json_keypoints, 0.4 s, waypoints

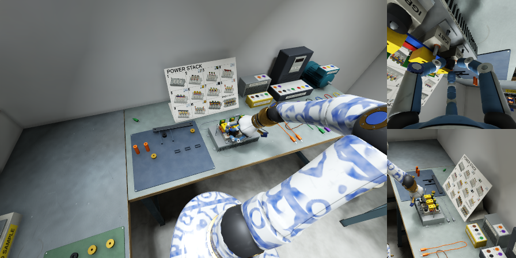R 460 -143 95, 40 41 -82, -57 81 12, 25, tips 0 -21 146, 18 11 146, -18 11 146. Base. Camera 16 135 690, 64 -13 -76, -20 -98 0
{"arm": {"points": [412.1, -191.9, 194.1, 472.8, -161.4, 92.6, 446.8, -124.6, 98.3], "thumb": [0.0, -20.8, 146.2], "index": [17.6, 10.7, 146.3], "middle": [-17.9, 10.5, 146.4]}, "base": [0.0, 0.0, 0.000]}

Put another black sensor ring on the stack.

{"arm": {"points": [413.7, -189.8, 189.8, 474.6, -159.6, 88.3, 448.7, -122.7, 93.9], "thumb": [0.0, -20.9, 146.2], "index": [17.0, 10.5, 146.8], "middle": [-17.6, 10.8, 146.6]}, "base": [-0.1, 0.0, 0.000]}
